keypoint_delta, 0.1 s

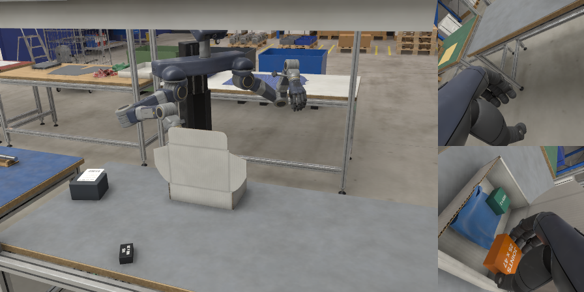R -154 669 1469, -16 93 -34, 91 0 -41, 49, tips 15 14 124, 20 78 125, 4 78 125, -13 74 121, -27 74 109. L 376 600 2001, 1 100 -9, -10 9 99, 41, tips 16 -19 124, 21 -75 125, 4 -74 125, -12 -75 122, -27 -77 109. Base. Camera 793, -1 37 93, 100 3 0

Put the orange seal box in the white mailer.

R542501481517500490492499506t501521496i500488498m500493499r500498500l500500500 L500500500t500500500i500500500m501499500r500500500l500500500 B500500500
